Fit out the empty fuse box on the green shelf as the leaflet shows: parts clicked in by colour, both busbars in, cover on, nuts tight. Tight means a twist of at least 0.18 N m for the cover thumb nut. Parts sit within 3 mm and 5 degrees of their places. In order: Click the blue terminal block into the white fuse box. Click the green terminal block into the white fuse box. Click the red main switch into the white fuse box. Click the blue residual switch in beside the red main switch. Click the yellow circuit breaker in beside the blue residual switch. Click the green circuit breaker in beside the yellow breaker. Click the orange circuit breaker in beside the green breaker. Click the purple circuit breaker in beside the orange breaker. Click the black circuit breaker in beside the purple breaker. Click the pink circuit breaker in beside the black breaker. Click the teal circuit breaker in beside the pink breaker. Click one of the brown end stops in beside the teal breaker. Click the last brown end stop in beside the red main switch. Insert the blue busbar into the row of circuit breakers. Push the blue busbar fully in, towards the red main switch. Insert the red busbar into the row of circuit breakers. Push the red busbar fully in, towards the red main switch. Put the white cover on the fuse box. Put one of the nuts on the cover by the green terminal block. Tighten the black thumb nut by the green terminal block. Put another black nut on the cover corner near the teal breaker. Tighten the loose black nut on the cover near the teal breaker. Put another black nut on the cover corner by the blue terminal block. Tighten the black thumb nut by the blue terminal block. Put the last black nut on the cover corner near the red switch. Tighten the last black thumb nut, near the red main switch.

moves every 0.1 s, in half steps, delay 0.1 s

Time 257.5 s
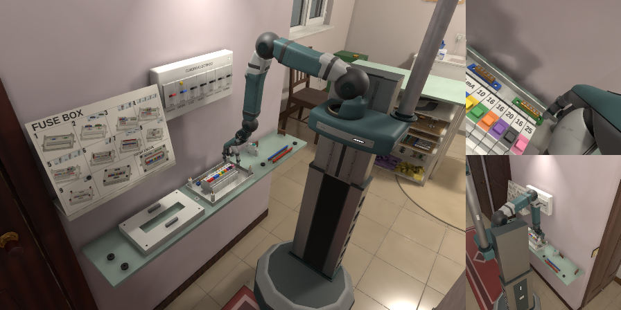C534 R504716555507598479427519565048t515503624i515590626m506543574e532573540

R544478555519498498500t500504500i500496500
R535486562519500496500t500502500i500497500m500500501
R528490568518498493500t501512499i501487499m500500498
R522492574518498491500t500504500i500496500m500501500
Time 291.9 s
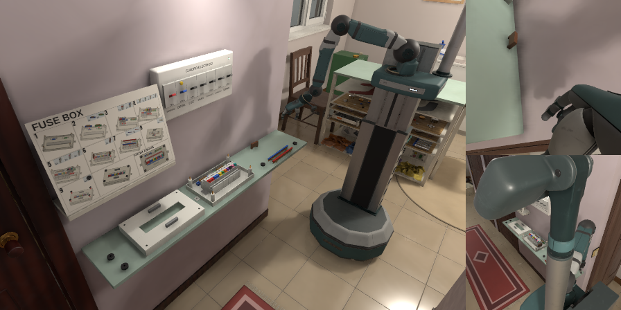C534 R592709665497596528400497497043t515507624i516587626m506544574e637572651

R451504456508478500500
R433508438510470500500
R426508429513468498500
R425508426513468498500
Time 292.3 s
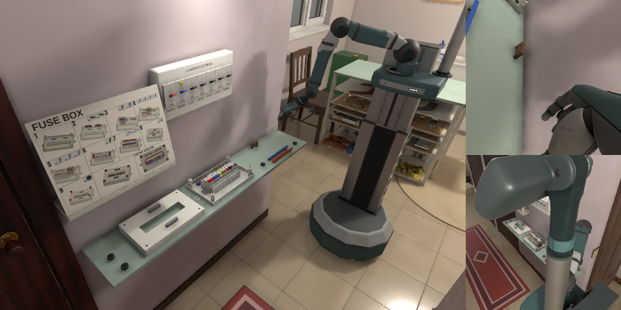C534 R583710658493594532401498484043t515507624i516586626m506544574e634574645

R423508426512468500500
R423508424512470500500
R421508424512470502500
R423508424512470502500
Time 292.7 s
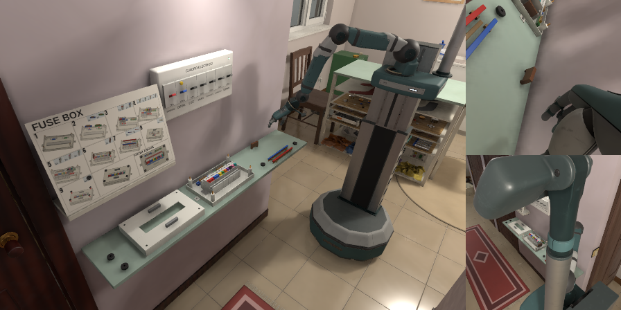C534 R566712644486591538408502461043t515507624i516586626m506544574e631580634

R423508424512472502500
R425508424512472502500
R427508427512474502500
R435506436509478504500
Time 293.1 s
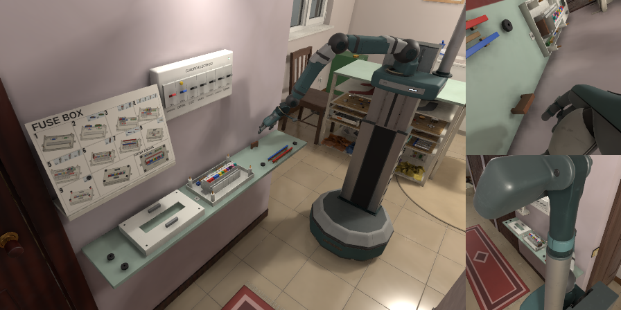C534 R549714629477587543418506443043t515507624i516586626m506544574e630589625

R449504447507482503500
R472502468
R490500488502496502500
R499500496
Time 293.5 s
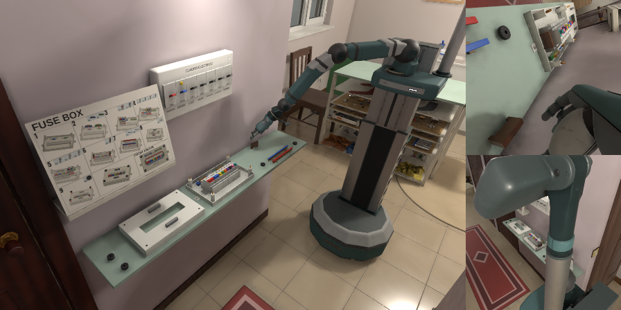C534 R538715619470584545426509434043t515507624i516586626m506544574e630599620

R500500498
R500504498
R500524500
R500544500
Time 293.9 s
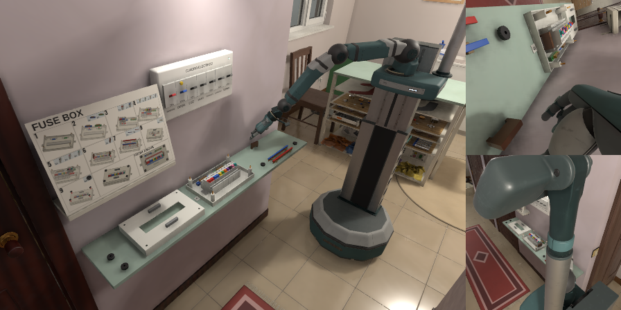C534 R538715618469584545426508433043t515507624i516586626m506544574e630599620

R500552498
R500546498
R500538498
R500528500
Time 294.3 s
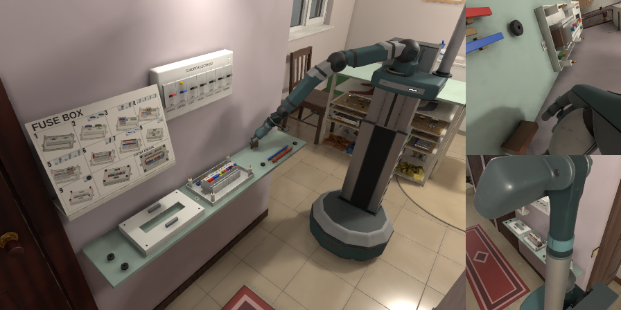C534 R538725618470584545426509433043t515507624i516586626m506544574e631610620

R500516498
hold
hold
hold
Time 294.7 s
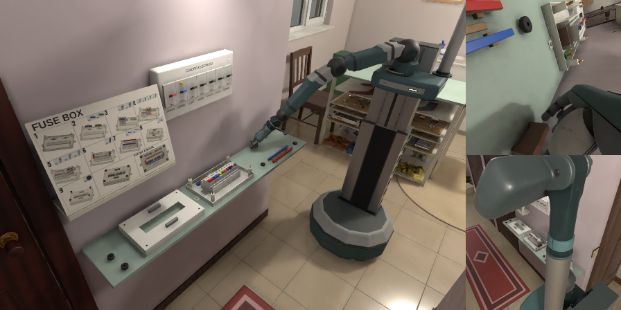C534 R538729618469584545426508433043t515507624i516586626m506544574e632615620

R500500500
hold
R498500500
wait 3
Rt500504500i500496500
hold
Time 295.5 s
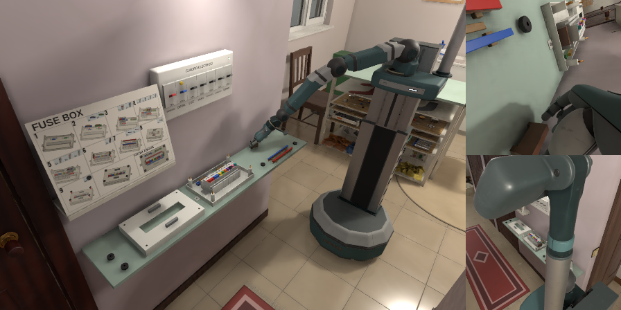C534 R537729618469584545426508433043t515507624i516586626m506544574e632615620

Rt500504500i500495500
Rt500504500i500495500
Ri500495500
Rt500503500i500495500
